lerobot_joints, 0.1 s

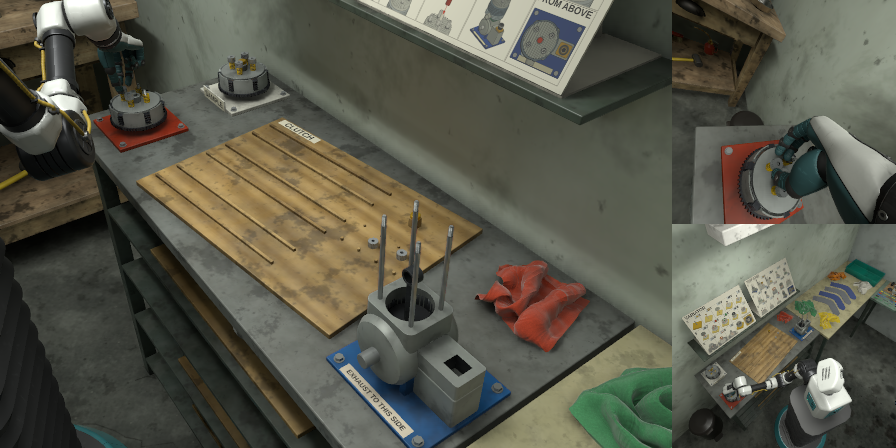R joints 16 15 98 4 -79 17, 519 -344 105, 0 -1 -100, 96 -28 0, 18, tips 15 30 124, 24 63 125, 6 63 125, -10 41 64, -22 40 58. Torso joints 449. Base. Camera -883 -508 759, 77 -17 -61, -21 -98 0
{"j1.pos": 16.1, "j2.pos": 15.2, "j3.pos": 98.2, "j4.pos": 4.3, "j5.pos": -78.5, "j6.pos": 16.9, "grip.pos": 18, "thumb_x.pos": 14.7, "thumb_y.pos": 30.5, "thumb_z.pos": 123.8, "index_x.pos": 23.7, "index_y.pos": 62.9, "index_z.pos": 124.9, "middle_x.pos": 6.2, "middle_y.pos": 63.4, "middle_z.pos": 124.9, "ring_x.pos": -10.3, "ring_y.pos": 41.1, "ring_z.pos": 63.8, "little_x.pos": -22.1, "little_y.pos": 39.9, "little_z.pos": 57.7, "t1.pos": 448.7, "forward.pos": 0.0, "left.pos": 0.0, "turn_left.pos": 0.0}

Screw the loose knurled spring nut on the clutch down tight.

{"j1.pos": 15.3, "j2.pos": 19.7, "j3.pos": 98.3, "j4.pos": 16.5, "j5.pos": -76.2, "j6.pos": 6.4, "grip.pos": 19, "thumb_x.pos": 14.8, "thumb_y.pos": 30.2, "thumb_z.pos": 123.8, "index_x.pos": 23.7, "index_y.pos": 63.4, "index_z.pos": 124.9, "middle_x.pos": 6.8, "middle_y.pos": 63.9, "middle_z.pos": 124.9, "ring_x.pos": -10.3, "ring_y.pos": 41.2, "ring_z.pos": 65.1, "little_x.pos": -21.6, "little_y.pos": 39.7, "little_z.pos": 58.3, "t1.pos": 448.7, "forward.pos": 0.0, "left.pos": 0.1, "turn_left.pos": 0.0}
